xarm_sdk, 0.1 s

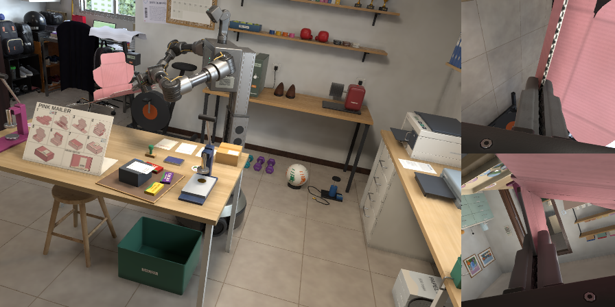R 596 -240 215, 67 70 -25, -69 71 14, 2. L 587 17 261, 59 -57 -57, 40 -41 82, 2. Base. Camera 585 2276 914, -27 -87 -42, -96 23 13
right.set_servo_cartesian([595.7, -240.4, 215.1, 151.9, 73.2, -162.6])
right.set_gripper_position(17)
left.set_servo_cartesian([586.7, 16.5, 260.9, 125.0, -0.7, 45.8])
left.set_gripper_position(19)
base.move(0.0, 0.0, 0.0)

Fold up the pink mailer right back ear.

right.set_servo_cartesian([616.3, -259.5, 223.6, 112.3, 56.0, -199.0])
right.set_gripper_position(0)
left.set_servo_cartesian([585.1, 16.5, 258.4, 115.0, 0.5, 45.2])
left.set_gripper_position(1)
base.move(0.2, 0.0, 0.0)
